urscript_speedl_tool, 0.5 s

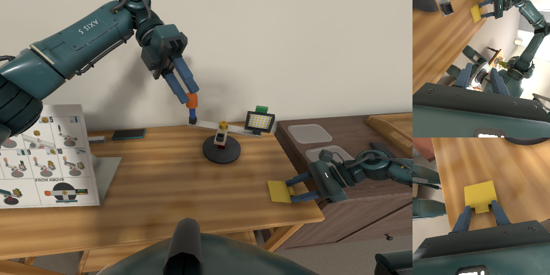R 275 473 260, -70 71 6, 8 0 100, 46. L -41 172 330, 52 67 -53, 48 -74 -46, 42. Base. Head -6 43. Camera 489, 0 68 73, 100 0 0

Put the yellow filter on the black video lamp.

speedl(in_tool([0.000, 0.001, 0.001, 0.00, 0.00, 0.00]), a=5) # right
rq_move(241) # right
speedl(in_tool([0.000, 0.000, 0.000, 0.00, 0.00, 0.00]), a=5) # left
rq_move(157) # left
set_base([0.000, 0.000, 0.000])
set_head([0.00, 0.00])
